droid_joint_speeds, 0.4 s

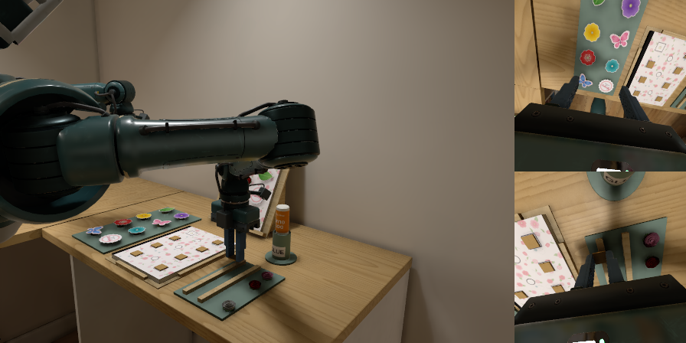R joints 96 40 -114 102 -91 69 -117, 452 -176 32, 1 0 -100, -2 -100 0, 21. L joints 101 51 -91 112 -81 94 -119, 419 205 182, 0 0 -100, -1 -100 0, 72. Torso joints 360. Base. Camera -149 -717 419, 76 61 -23, 63 -78 2

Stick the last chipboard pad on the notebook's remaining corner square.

[-0.06, -0.62, 0.18, -0.43, 0.13, 0.11, 0.18, 0.82, 0.00, 0.00, 0.00, 0.00, 0.00, 0.00, 0.00, 0.35, 0.000, 0.000, 0.000, 0.000]
